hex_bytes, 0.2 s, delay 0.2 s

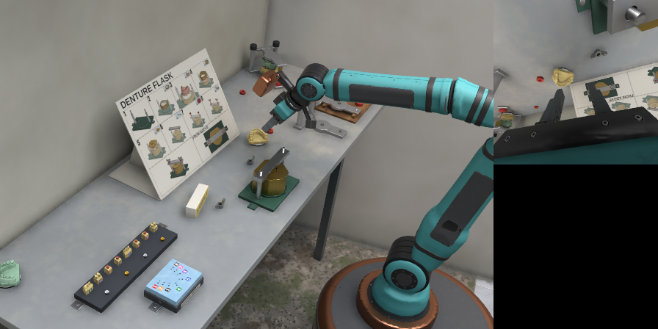R 159 1024 1597, -43 85 29, -57 0 -82, 46. Camera 1142, 5 59 80, 100 -8 0

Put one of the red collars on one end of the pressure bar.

77375E88995D843A7395B
